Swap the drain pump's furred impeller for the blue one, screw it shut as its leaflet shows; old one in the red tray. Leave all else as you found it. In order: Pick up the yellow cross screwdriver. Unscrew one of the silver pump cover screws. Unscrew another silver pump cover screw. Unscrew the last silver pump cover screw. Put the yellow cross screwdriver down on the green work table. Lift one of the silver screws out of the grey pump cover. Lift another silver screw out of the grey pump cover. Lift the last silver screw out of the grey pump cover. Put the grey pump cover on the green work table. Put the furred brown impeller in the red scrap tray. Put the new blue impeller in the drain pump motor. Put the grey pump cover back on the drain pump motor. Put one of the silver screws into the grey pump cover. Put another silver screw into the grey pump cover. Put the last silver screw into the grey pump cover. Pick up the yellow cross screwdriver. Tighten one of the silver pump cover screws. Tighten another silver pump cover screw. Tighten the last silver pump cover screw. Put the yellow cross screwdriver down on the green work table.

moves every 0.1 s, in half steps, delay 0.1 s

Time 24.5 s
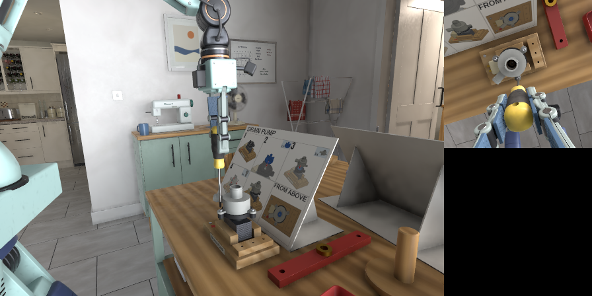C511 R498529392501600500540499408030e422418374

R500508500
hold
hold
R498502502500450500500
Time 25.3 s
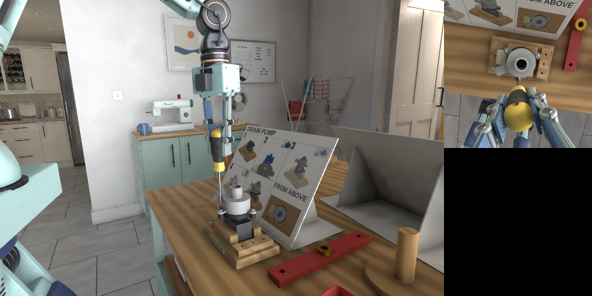C511 R498531393501600500584499446030e424418372

R494500500500380500500
R496500500500380502500
R496500498498380502500
R494500498500382500500
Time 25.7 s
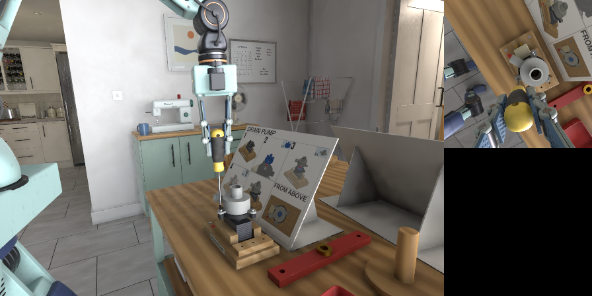C511 R497531393501600500595499533030e424418368

R494500496500380500500
R496502496498378500500
R498502494498378502500
R498502494500382502500
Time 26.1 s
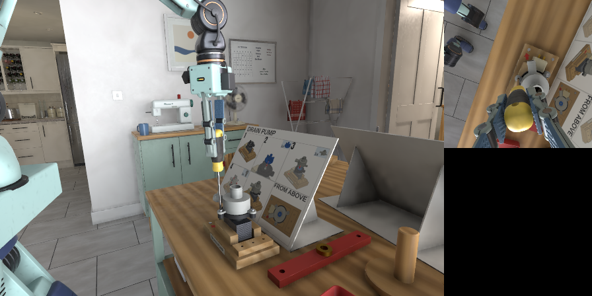C511 R496531392501600500534499594030e424417365

R500502494500388502500
R498502496498430500500
R498502498498474500500
hold
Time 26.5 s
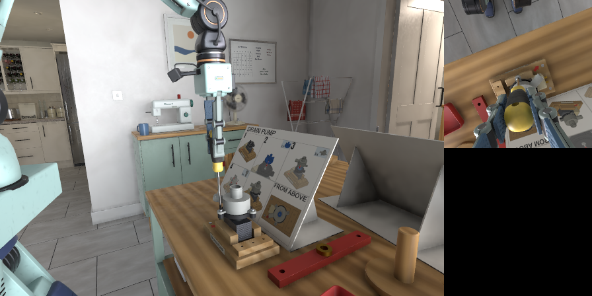C511 R496531391501600501461500592030e425417362

hold
R502502498498452502500
R502502494498402502500
R502502494500382502500
